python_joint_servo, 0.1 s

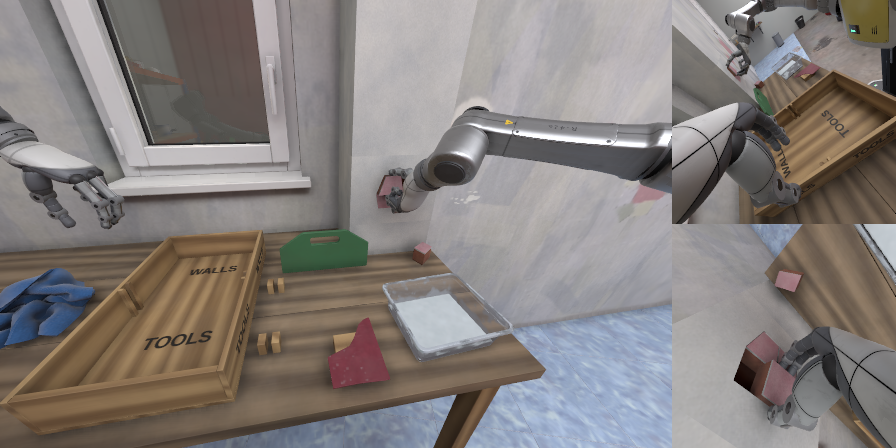R joints 104 81 -84 105 -102 53 44, 706 -257 1054, 98 20 -1, 0 -4 -100, 50, tips 13 17 134, 25 83 135, 7 83 135, -11 47 60. L joints 102 80 -77 73 142 -97 -66, 606 404 1045, 0 0 -100, 3 100 0, 56, tips 13 -15 134, 25 -87 136, 7 -87 135, -11 -43 71. Torso joints 507. Base. Camera 146 -14 1236, 88 -14 -45, -15 -99 0
right.servo_j([1.810, 1.410, -1.460, 1.828, -1.776, 0.929, 0.760])
right.gripper.move(0.050)
right.move_thumb(0.013, 0.017, 0.134)
right.move_index(0.025, 0.083, 0.135)
right.move_middle(0.007, 0.083, 0.135)
right.move_ring(-0.011, 0.047, 0.060)
left.servo_j([1.780, 1.389, -1.336, 1.266, 2.475, -1.694, -1.145])
left.gripper.move(0.056)
left.move_thumb(0.013, -0.015, 0.134)
left.move_index(0.025, -0.087, 0.136)
left.move_middle(0.007, -0.087, 0.135)
left.move_ring(-0.011, -0.043, 0.071)
torso.move(0.507)
base.move(0.000, 0.000, 0.000)

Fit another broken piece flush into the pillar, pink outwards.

right.gripper.move(0.059)
right.move_thumb(0.012, 0.014, 0.134)
right.move_index(0.025, 0.089, 0.135)
right.move_middle(0.007, 0.089, 0.135)
right.move_ring(-0.011, 0.044, 0.067)
left.move_thumb(0.012, -0.014, 0.134)
left.move_middle(0.007, -0.086, 0.136)
